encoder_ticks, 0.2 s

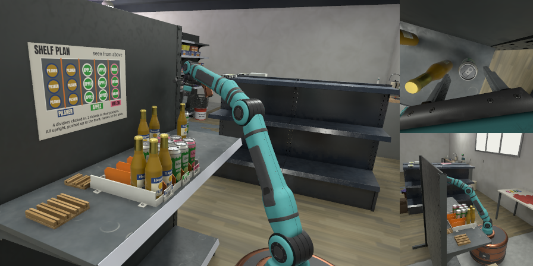R joints 36 28 49 9 98 120, 778 -484 188, 16 8 -98, 43 -90 0, 76. Base. Camera 98 1011 460, 34 -90 -26, -93 -36 4
2461,2366,2603,2152,3164,3410,76,0,0,2048

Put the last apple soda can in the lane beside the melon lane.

2462,2353,2644,2146,3127,3472,76,0,0,2048
